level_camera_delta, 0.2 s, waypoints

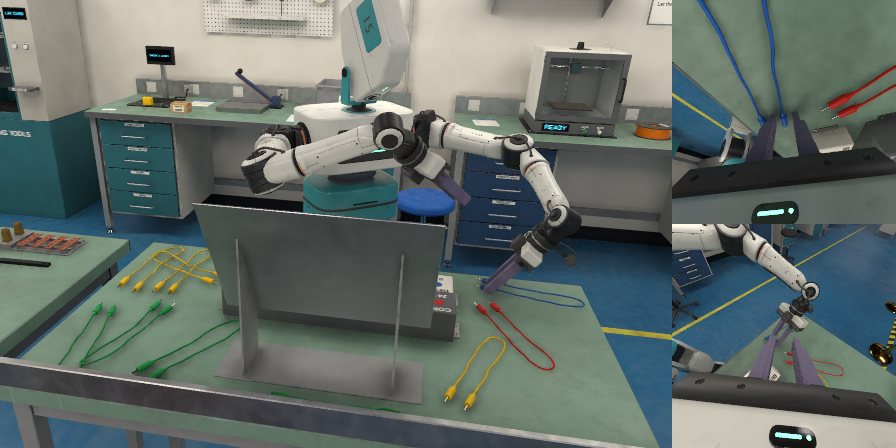R 295 426 1182, 70 64 31, 41 0 -91, 30. L 432 708 1270, -53 83 19, -35 0 -94, 30. Base. Camera 725, 1 39 92, 100 -3 0

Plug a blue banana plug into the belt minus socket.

R500500500 L499500500500500500470 B500500500
